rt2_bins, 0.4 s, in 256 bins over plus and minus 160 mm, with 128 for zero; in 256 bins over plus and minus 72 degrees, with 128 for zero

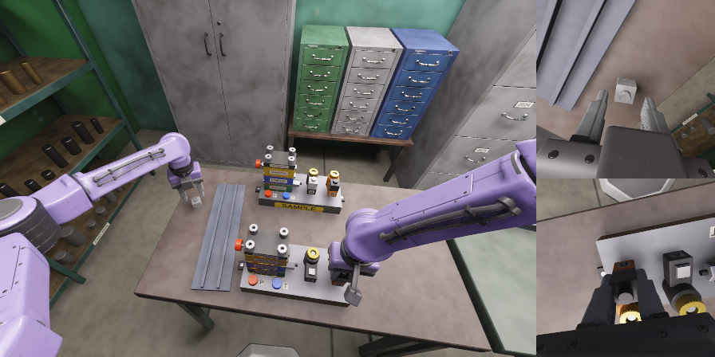R 335 -159 98, 1 0 -100, 7 100 0, 29. L 577 300 66, 0 0 -100, -43 90 0, 46. Base. Camera 124 7 671, 67 5 -74, 8 -100 0

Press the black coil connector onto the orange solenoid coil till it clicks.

0 128 128 138 128 128 128 204 128 128 128 128 128 128 131 128 128 128
